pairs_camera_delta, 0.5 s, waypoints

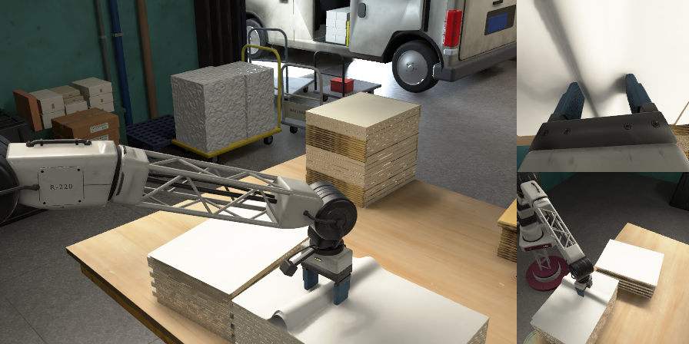R 142 247 1177, 4 91 41, -72 -26 64, 68. Camera 1765, -3 -91 -41

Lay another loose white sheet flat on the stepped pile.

position x=-2 y=+3 z=+4 grip=+3
